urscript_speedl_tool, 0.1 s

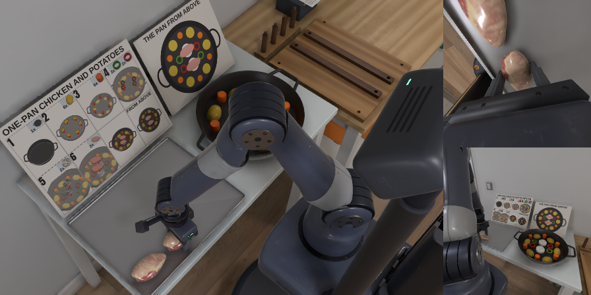R -100 1191 522, 0 100 0, -67 0 74, 55. Base. Camera 2072, 1 83 56, 100 -1 0

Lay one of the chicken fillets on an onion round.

speedl(in_tool([0.000, 0.000, 0.000, 0.00, 0.00, 0.00]), a=5)
rq_move(130)
set_base([0.000, 0.000, 0.00])
